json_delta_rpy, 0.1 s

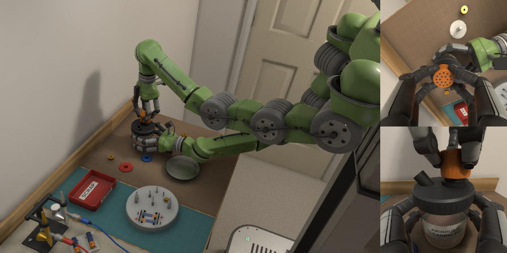R 679 45 51, 99 -4 -12, -4 -100 0, 73, tips 18 -44 146, 18 45 147, -18 46 146, -18 -45 146. L 671 27 135, 0 0 -100, -86 51 0, 15, tips 20 15 145, 18 -16 145, -18 -16 145, -18 17 145. Base. Camera 264 901 828, 20 -77 -60, -93 -34 12

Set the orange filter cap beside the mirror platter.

{"right": {"grip": 0.46}, "left": {"position": {"x": 0.2, "y": 0.0, "z": 0.8}, "rotation": {"roll": 0.0, "pitch": 0.0, "yaw": 1.0}, "grip": 0.00}}
